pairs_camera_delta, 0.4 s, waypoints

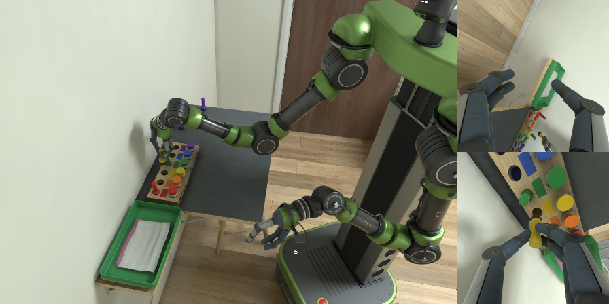R -262 0 1314, -14 75 65, 81 46 -36, 5, tips 0 -10 145, 12 12 146, -12 13 147. L 91 265 1003, -67 67 32, -67 -35 -66, 60, tips 0 39 145, 12 -38 146, -12 -38 147. Base. Camera 1045, 0 -72 -69

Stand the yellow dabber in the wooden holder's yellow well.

R: position x=+0 y=+29 z=+25 rotation rx=+0.2 ry=+0.5 rz=+0.8 grip=-5 thumb thumb_x=+0 thumb_y=+7 thumb_z=-3 index index_x=+0 index_y=-4 index_z=-2 middle middle_x=+0 middle_y=-7 middle_z=-3 | L: position x=+0 y=+0 z=+0 grip=+1 thumb thumb_x=+0 thumb_y=+0 thumb_z=+0 index index_x=+0 index_y=+0 index_z=+0 middle middle_x=+0 middle_y=+0 middle_z=+0 | base forward=+0 left=+0 turn_left=+0.0
